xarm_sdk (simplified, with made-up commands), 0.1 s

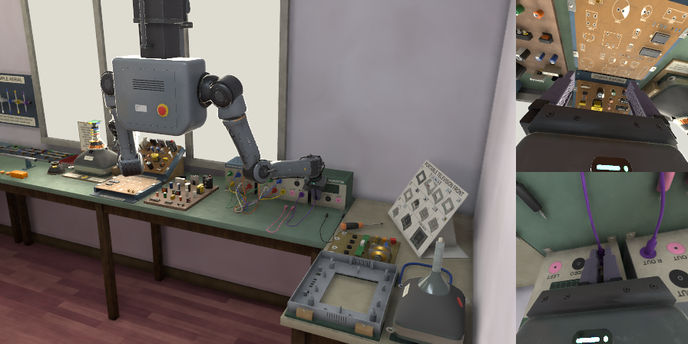R 514 -483 56, 39 -1 -92, 3 100 0, 13. L 331 440 183, 38 -1 -92, 2 100 0, 94. Base. Camera -1498 -1008 887, 87 36 -33, 38 -92 0
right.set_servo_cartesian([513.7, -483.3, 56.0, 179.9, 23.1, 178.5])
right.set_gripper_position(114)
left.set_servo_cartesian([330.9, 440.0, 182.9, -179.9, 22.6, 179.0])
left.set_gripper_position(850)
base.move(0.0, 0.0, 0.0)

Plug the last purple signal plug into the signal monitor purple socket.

right.set_servo_cartesian([530.9, -484.6, 62.8, 180.1, 25.4, 178.6])
right.set_gripper_position(4)
left.set_servo_cartesian([336.6, 439.3, 184.1, -179.8, 22.8, 179.0])
base.move(0.2, 0.0, 0.0)
